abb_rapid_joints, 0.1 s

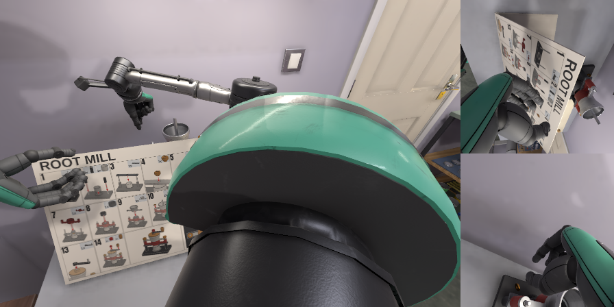R joints 55 75 -48 83 46 -80 70, 502 -585 195, 0 0 -100, 45 -89 0, 8, tips 15 31 125, 16 63 126, 6 44 74, -10 40 66, -21 39 59. L joints 82 -4 -75 66 103 -68 140, 419 -286 283, -27 -95 -17, 1 -18 98, 30, tips 15 -24 124, 21 -69 126, 4 -69 125, -12 -70 122, -28 -72 109. Torso joints 336. Base. Head -73 38. Camera 44 -83 565, 20 -76 -62, -96 -29 4
T_ROB_R: MoveAbsJ [54.6,74.7,-48.0,83.2,45.8,-80.1,69.8], vmax, fine, tool0;
T_ROB_R: g_MoveTo 7.6;
T_ROB_R: Set_thumb [15.0,30.5,124.6];
T_ROB_R: Set_index [15.7,62.8,125.9];
T_ROB_R: Set_middle [6.2,43.5,73.9];
T_ROB_R: Set_ring [-9.8,40.1,65.7];
T_ROB_R: Set_little [-21.4,39.1,59.3];
T_ROB_L: MoveAbsJ [81.9,-4.1,-74.8,66.1,103.2,-67.9,139.9], vmax, fine, tool0;
T_ROB_L: g_MoveTo 29.7;
T_ROB_L: Set_thumb [15.3,-24.3,124.3];
T_ROB_L: Set_index [20.9,-69.2,125.6];
T_ROB_L: Set_middle [4.1,-68.9,125.4];
T_ROB_L: Set_ring [-12.4,-69.8,121.7];
T_ROB_L: Set_little [-27.5,-72.0,109.1];
Set_torso [335.6];
Set_base [0.0,0.0,0.0];
Set_head [-73.3,37.8];

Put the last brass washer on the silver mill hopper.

T_ROB_R: MoveAbsJ [54.1,75.6,-48.0,83.8,46.3,-79.7,69.8], vmax, fine, tool0;
T_ROB_R: g_MoveTo 7.5;
T_ROB_R: Set_thumb [15.2,30.5,124.7];
T_ROB_R: Set_index [15.6,62.7,125.9];
T_ROB_R: Set_middle [6.1,43.6,74.0];
T_ROB_R: Set_ring [-9.9,40.1,66.1];
T_ROB_R: Set_little [-21.1,39.0,59.3];
T_ROB_L: g_MoveTo 29.9;
T_ROB_L: Set_thumb [15.2,-24.4,124.0];
T_ROB_L: Set_index [20.9,-68.4,125.1];
T_ROB_L: Set_little [-27.5,-71.9,109.1];
Set_base [0.5,0.0,0.1];
